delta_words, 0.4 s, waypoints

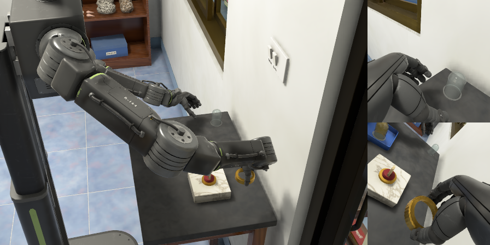R 184 929 931, 0 100 0, -1 0 100, 49, tips 14 9 105, 17 71 105, 5 70 105, -11 62 102, -23 65 92. L 48 1011 1363, 69 70 -17, -23 0 -97, 60, tips 13 -3 104, 18 -75 105, 3 -75 105, -11 -76 102, -23 -77 91. Base. Camera 1088, 0 62 79, 100 0 0

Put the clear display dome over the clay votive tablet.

R right 0 tipaway 0 close 15t502535491i500478497m501487497r500499500l500500500 L right 18 down 7 away 30 ccw 4 close 1t500500500i500501500m500501500r500500500l500500500 B500500500
